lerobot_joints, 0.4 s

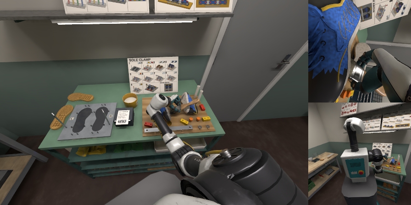R joints 19 10 82 -47 -88 16, 437 -457 85, -45 -58 -68, 79 -62 0, 45, tips 16 16 124, 24 76 125, 7 76 126, -10 43 56, -22 41 51. Torso joints 415. Base. Head -30 45. Camera 65 -45 670, 61 -35 -71, -50 -87 0
{"j1.pos": 18.5, "j2.pos": 10.0, "j3.pos": 81.7, "j4.pos": -46.6, "j5.pos": -87.7, "j6.pos": 15.9, "grip.pos": 47, "thumb_x.pos": 15.7, "thumb_y.pos": 16.0, "thumb_z.pos": 124.3, "index_x.pos": 24.2, "index_y.pos": 75.9, "index_z.pos": 125.2, "middle_x.pos": 7.1, "middle_y.pos": 76.0, "middle_z.pos": 125.6, "ring_x.pos": -10.1, "ring_y.pos": 43.1, "ring_z.pos": 55.8, "little_x.pos": -22.0, "little_y.pos": 41.5, "little_z.pos": 50.8, "t1.pos": 414.7, "forward.pos": 0.0, "left.pos": 0.0, "turn_left.pos": 0.0, "pan.pos": -30.0, "tilt.pos": 44.9}

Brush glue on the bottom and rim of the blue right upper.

{"j1.pos": 16.8, "j2.pos": 9.4, "j3.pos": 86.7, "j4.pos": -47.1, "j5.pos": -90.3, "j6.pos": 13.7, "grip.pos": 31, "thumb_x.pos": 16.7, "thumb_y.pos": 47.0, "thumb_z.pos": 116.3, "index_x.pos": 22.7, "index_y.pos": 60.8, "index_z.pos": 122.2, "middle_x.pos": 6.0, "middle_y.pos": 60.5, "middle_z.pos": 120.8, "ring_x.pos": -10.2, "ring_y.pos": 43.3, "ring_z.pos": 55.7, "little_x.pos": -21.7, "little_y.pos": 41.5, "little_z.pos": 50.7, "t1.pos": 414.7, "forward.pos": -0.1, "left.pos": -0.1, "turn_left.pos": 0.0, "pan.pos": -29.9, "tilt.pos": 44.9}
